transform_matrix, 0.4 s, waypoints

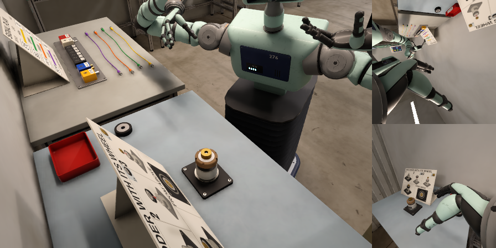R 392 -185 270, 24 74 -62, 97 -22 10, 81, tips 13 -10 103, 18 89 104, 3 90 105. L 473 218 416, 58 -45 68, 23 89 39, 81, tips 13 10 103, 18 -89 104, 3 -90 105. Base. Camera 1042 286 619, -61 -45 -65, -55 83 -6
right matrix: 0.066 0.969 0.236 0.392 0.630 -0.224 0.744 -0.185 0.774 0.100 -0.625 0.270; gripper: 0.081; thumb: 0.013 -0.010 0.103; index: 0.018 0.089 0.104; middle: 0.003 0.090 0.105
left matrix: 0.781 0.229 0.581 0.473 0.070 0.893 -0.445 0.218 -0.621 0.388 0.681 0.416; gripper: 0.081; thumb: 0.013 0.010 0.103; index: 0.018 -0.089 0.104; middle: 0.003 -0.090 0.105
base: 0.000 0.000 0.000

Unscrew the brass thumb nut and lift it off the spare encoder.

right matrix: 0.064 0.970 0.237 0.392 0.629 -0.223 0.745 -0.185 0.775 0.101 -0.624 0.270
left matrix: -0.093 0.334 0.938 0.554 -0.692 0.656 -0.303 0.218 -0.716 -0.677 0.170 0.418; middle: 0.003 -0.089 0.105
